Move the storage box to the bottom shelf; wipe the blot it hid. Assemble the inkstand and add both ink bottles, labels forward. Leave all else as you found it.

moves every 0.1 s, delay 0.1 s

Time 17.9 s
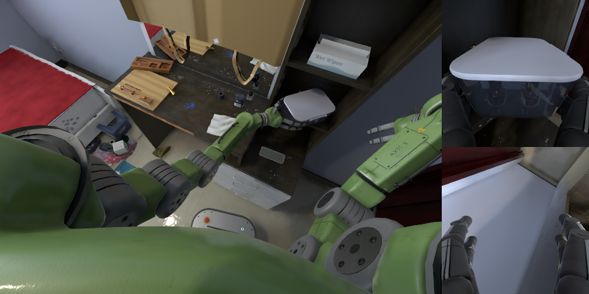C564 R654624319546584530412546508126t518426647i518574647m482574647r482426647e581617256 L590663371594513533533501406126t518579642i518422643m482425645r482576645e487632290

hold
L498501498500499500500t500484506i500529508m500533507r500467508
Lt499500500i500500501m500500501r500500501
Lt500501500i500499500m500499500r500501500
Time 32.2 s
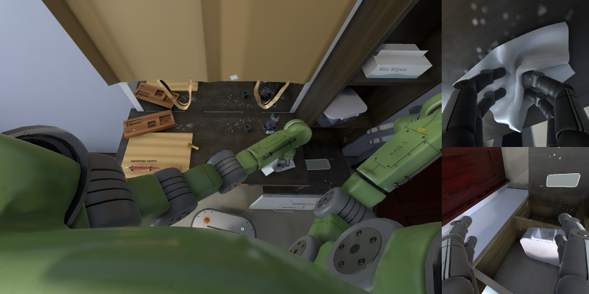C564 R654624319546584530412546508126t518426647i518574647m482574647r482426647e581617256 L572694324500600500586500449022t518517647i518479646m482479646r482522646e508618283

Lt500495500i500504500r500496500
L497503499t500495500i500505500m500504500r500496500
Lt500495500i500504500m500504500r500496500
Lt500496500i500504500r500496500
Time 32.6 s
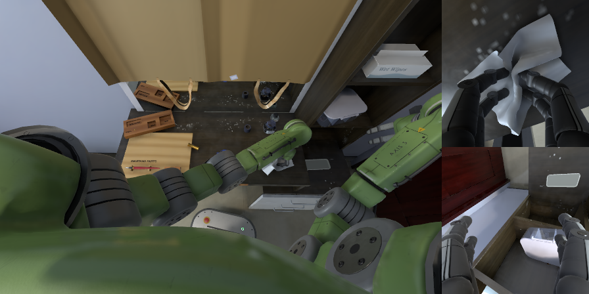C564 R654624319546584530412546508126t518426647i518574647m482574647r482426647e581617256 L572694325500600500586500449011t518511646i518484646m482483646r482517646e508618283

Lt500496501i500504501m500504501r500496501
Lt500496501i500504501r500497501
Lt500496500i500504500m500504500r500496500
Lt500495500i500505500m500505500r500495500
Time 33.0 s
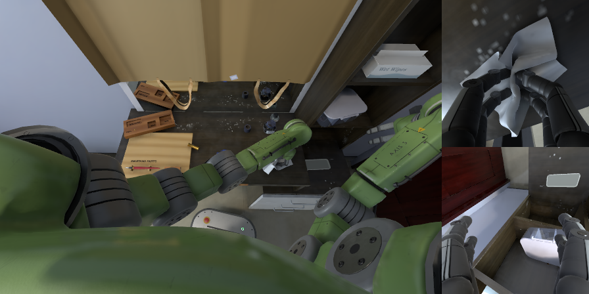C564 R654624319546584530412546508126t518426647i518574647m482574647r482426647e581617256 L572694325500600501586500449000t518505647i518489647m482488647r482513647e508618283

Li500506500m500505500r500495500
Lt500499499i500501499m500504500r500496500
Li500501499m500505500r500495500
Lt500499499m500505500r500495500
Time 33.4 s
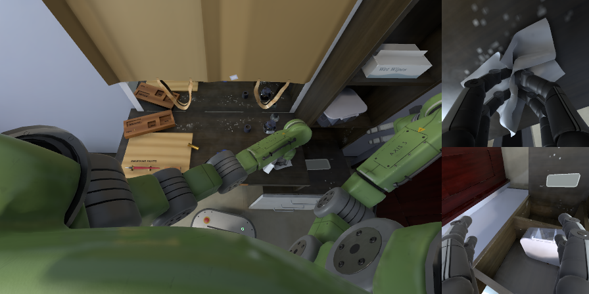C564 R654624319546584530412546508126t518426647i518574647m482574647r482426647e581617256 L573693325501600501586500449000t518504647i518488647m482492647r482508647e508618283

Lm500502500r500497500
Lt500491496i500514495m500513494r500487494
Lt500480489i500528485m500527484r500473484
Lt500472481i500539474m500539472r500461472
hold
L497501498m500538473r500462473
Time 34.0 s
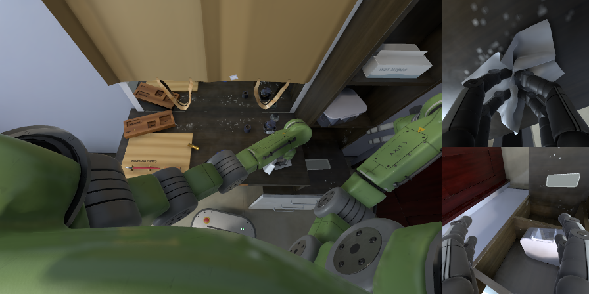C564 R654624319546584530411546508126t518426647i518574647m482574647r482426647e581617256 L572694325500600500586500449000t518504647i518489647m482493647r482507647e508618283

L497496498t500473482
L494487498
L485477499
L472476498e477512492
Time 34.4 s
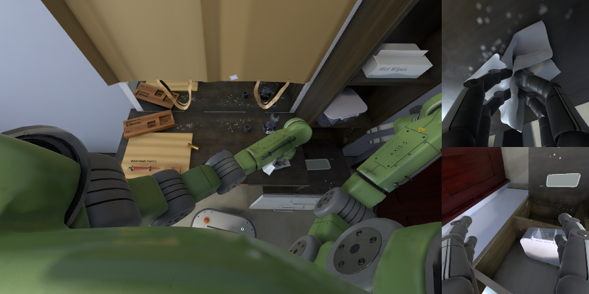C564 R654624319546584530411546508126t518426647i518574647m482574647r482426647e581617256 L570690324500600500586500449000t518504647i518489647m482493647r482507647e507618282

L455486497
L443496497
L439501497
L440502497499500501500
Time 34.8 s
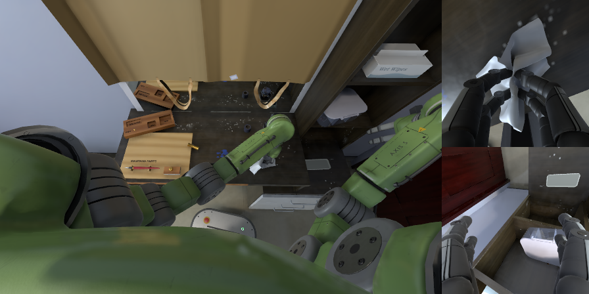C564 R654624319546584530411546508126t518426647i518574647m482574647r482426647e581616256 L552685323501600501586500449000t518504647i518489647m482493647r482507647e492625276

L440502497
L440502497e464511480
L441502497e466510479
L447505497e472508480
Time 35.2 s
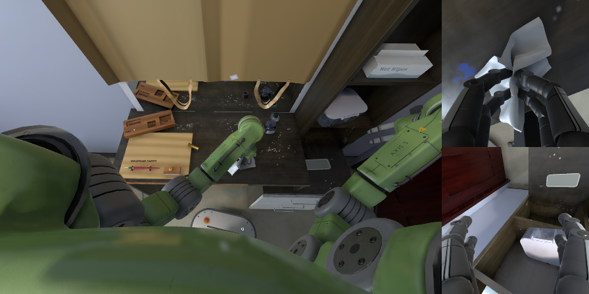C564 R654623319546584530411546508126t518426647i518574647m482574647r482426647e581616256 L527686322501600500586499449000t518504647i518489647m482493647r482507647e475630268

Re500499501 L460513498e480509484
L475519498
L488519499
L496513500
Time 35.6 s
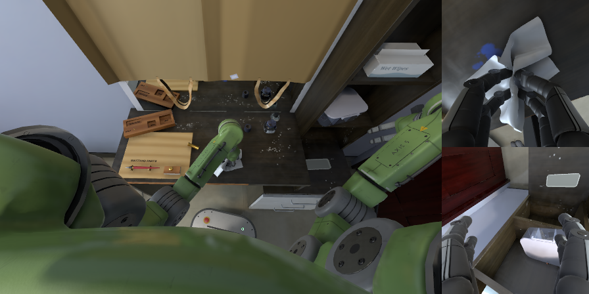C564 R654623319546584530411546508126t518426647i518574647m482574647r482426647e582616256 L513691321500600500586500449000t518504647i518489647m482493647r482507647e466634261

hold
hold
L498503498
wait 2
L499503500
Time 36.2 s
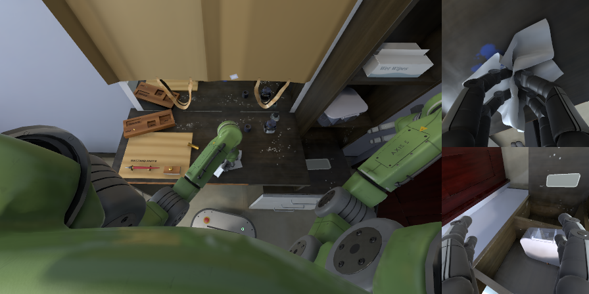C564 R654623319546584530411546508126t518426647i518574647m482574647r482426647e581616256 L512693322500600500586500449000t518504646i518489647m482493647r482507647e466634260

L498503510
L497503522
L497503537
L497503546
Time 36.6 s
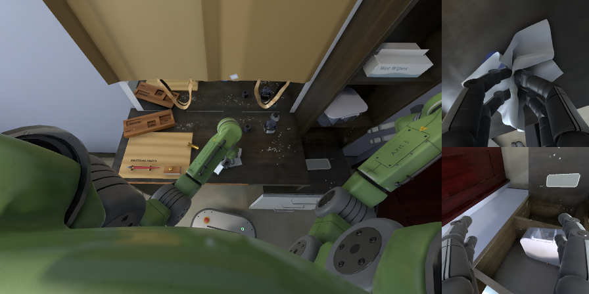C564 R654623319546584530412546508126t518426647i518574647m482574647r482426647e581616257 L512693327500600500586500449000t518503646i518489647m482493647r482507647e468634264

L497503542
L496503529
L495503505
L494503481
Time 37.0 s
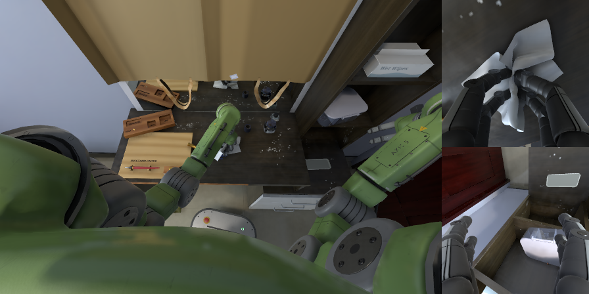C564 R654623319546584530411546508126t518426647i518574647m482574647r482426647e581616256 L511693343500600500586500449000t518503646i518489646m482493647r482507647e473632276

L494503460
L495503450
L494503455
L494503468
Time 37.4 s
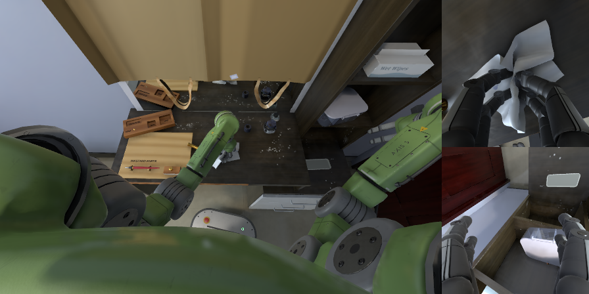C564 R654623319546584530412546508126t518426647i518574647m482574647r482426647e581616256 L510693330500600500586500449000t518504646i518489647m482493646r482507647e468633265

L495503493
L495503516
L495503536
L495503547
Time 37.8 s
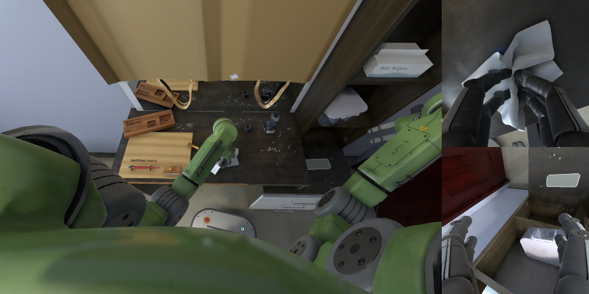C564 R654623320546584530411546508126t518426647i518574647m482574647r482426647e581616257 L508693327500600500586500449000t518503646i518489647m482493646r482507647e466634262

L495503542
L494503529
L494503504
L494503481
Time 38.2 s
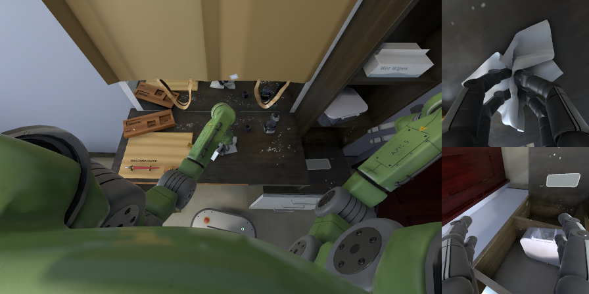C564 R654623319546584530411546508126t518426647i518574647m482574647r482426647e581616256 L506693343500600500586500449000t518503646i518489646m482493646r482507647e471631275

L494503460
L493503450
L493503455
L494503469
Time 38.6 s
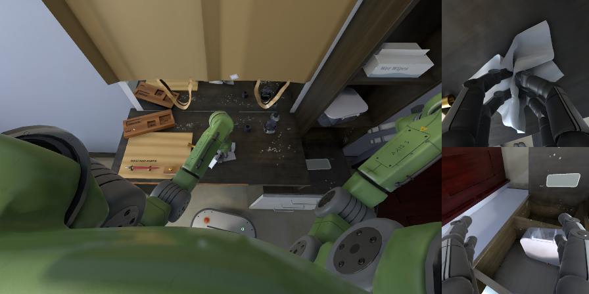C564 R654623319546584530411546508126t518426647i518574647m482574647r482426647e581616256 L505693330500600500586500449000t518503646i518489647m482493646r482507647e466633263

L495503493
L496503516
L496503536
L496503546
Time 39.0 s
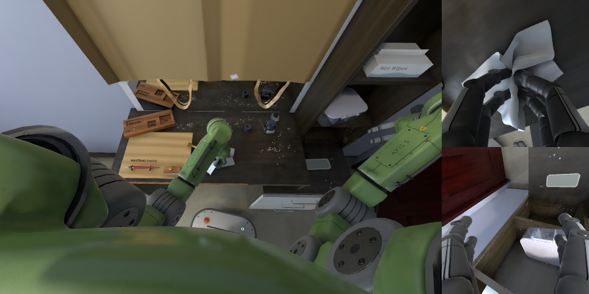C564 R654623320546584530411546508126t518426647i518574647m482574647r482426647e581616257 L503693327500600500586500449000t518503646i518489647m482493646r482507647e464633261

L496503542
L495503529
L495503504
L495503481
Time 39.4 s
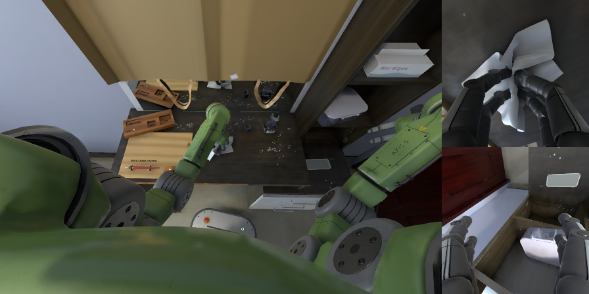C564 R654623319546584530411546508126t518426647i518574647m482574647r482426647e581616256 L502693343500600500586500449000t518503646i518489646m482493646r482507647e469631273

L495503460
L496503450
L496503455
L497502467
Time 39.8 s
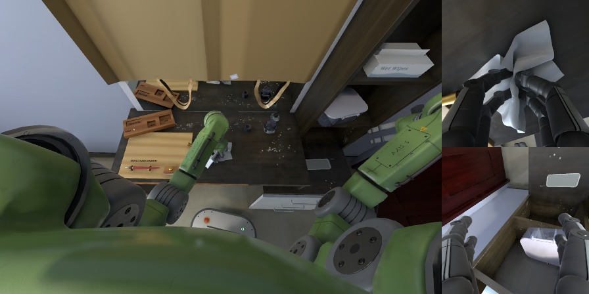C564 R654623319546584530412546508126t518426647i518574647m482574647r482426647e581616256 L500693330500600501586500449000t518503646i518489647m482493646r482507647e465632262

L500498482
L505492493
L515482499
L525476500
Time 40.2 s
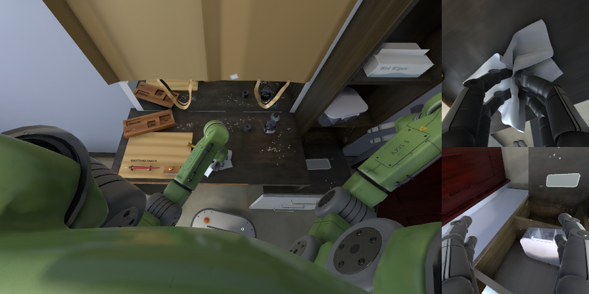C564 R654623319546584530411546508126t518426647i518574647m482574647r482426647e582616256 L501691322500600500586500449000t518504646i518489647m482493647r482507647e462632256

L539479500
L550487500
L556494501
L557499502
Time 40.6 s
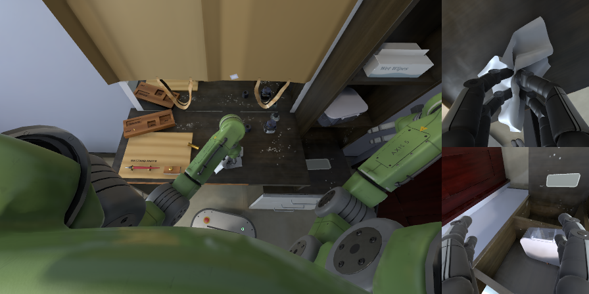C564 R654623319546584530412546508126t518426647i518574647m482574647r482426647e581616256 L517683322499600500586501449000t518504646i518489647m482493647r482507647e469628263

L557501502
L557500501
L557500501
L556500501
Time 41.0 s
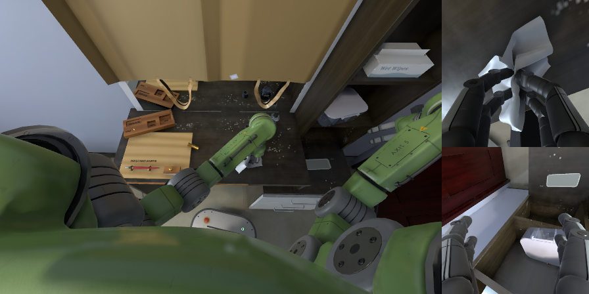C564 R654623319546584530412546508126t518426647i518574647m482574647r482426647e581616256 L541684323499600499586501449000t518504646i518489647m482493647r482507647e484623272

L555501502
L552503502
L540511501
L525519500
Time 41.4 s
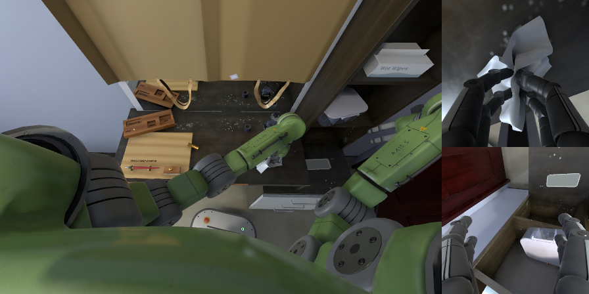C564 R654623319546584530412546508126t518426647i518574647m482574647r482426647e581616256 L565684324498600499586501449000t518504646i518489647m482493647r482507647e502616281

L511520500
L502514501
L498508500
hold
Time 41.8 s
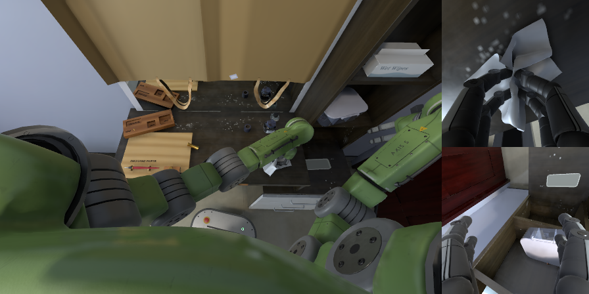C564 R654623319546584530412546508126t518426647i518574647m482574647r482426647e581616256 L572692324499600499586501449000t518504646i518489647m482493646r482507647e508614283

hold
hold
hold
Lt500475483i500537476m500536475r500464475
